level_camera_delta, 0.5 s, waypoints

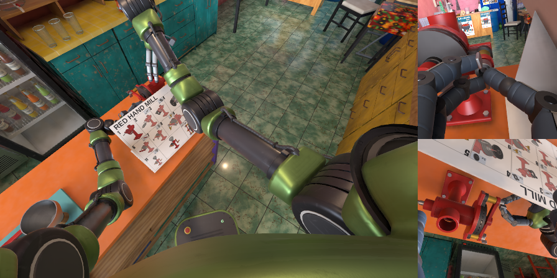R -204 433 590, -6 99 -11, -12 -11 -99, 126, tips 0 -75 146, 12 74 147, -12 74 147. L -301 615 538, 58 0 81, 78 25 -57, 0, tips 0 4 141, 12 -15 147, -12 -6 145. Base. Camera 782, 0 87 50, 100 0 0

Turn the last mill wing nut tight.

R500500500 L501499500501499501518t500513502i500490500m500486500 B500500500
